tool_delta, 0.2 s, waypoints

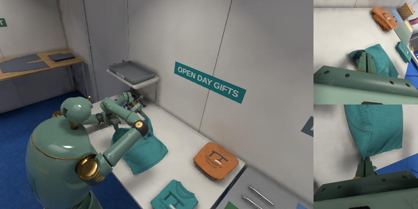R -216 848 900, 27 96 -12, 62 -26 -74, 3. L -35 848 1067, 73 59 -34, -14 -35 -93, 2. Base. Camera 997, 3 56 83, 100 -5 0

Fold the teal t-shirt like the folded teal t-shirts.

R497469517499498499497 L474475496496499496501 B500500500
